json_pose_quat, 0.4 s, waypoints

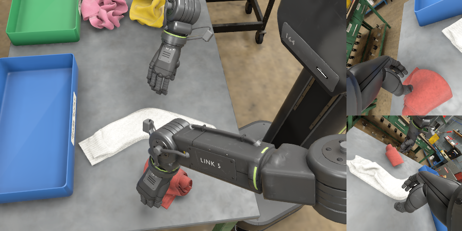R 409 -164 921, 0 0 -100, 79 61 0, 40, tips 13 13 104, 17 66 105, 4 66 106, -10 66 102, -23 68 92. L 555 66 884, -30 -11 -95, -89 -32 32, 28, tips 13 -19 104, 18 -59 105, 3 -60 105, -11 -60 102, -23 -62 92. Base. Camera 660 309 1626, -26 -46 -85, -89 46 3
{"right": {"position": [0.409, -0.164, 0.921], "rotation": [0.001, 0.442, 0.897, -0.001], "gripper": 0.040, "thumb": [0.013, 0.013, 0.104], "index": [0.017, 0.066, 0.105], "middle": [0.004, 0.066, 0.106], "ring": [-0.010, 0.066, 0.102], "little": [-0.023, 0.068, 0.092]}, "left": {"position": [0.555, 0.066, 0.884], "rotation": [0.134, 0.807, -0.567, -0.094], "gripper": 0.028, "thumb": [0.013, -0.019, 0.104], "index": [0.018, -0.059, 0.105], "middle": [0.003, -0.060, 0.105], "ring": [-0.011, -0.060, 0.102], "little": [-0.023, -0.062, 0.092]}, "base": [0.000, 0.000, 0.000]}

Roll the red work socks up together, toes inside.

{"right": {"position": [0.408, -0.164, 0.921], "thumb": [0.013, 0.012, 0.105]}, "left": {"position": [0.551, 0.065, 0.894], "rotation": [0.072, 0.815, -0.573, -0.049], "gripper": 0.029, "little": [-0.024, -0.062, 0.091]}}
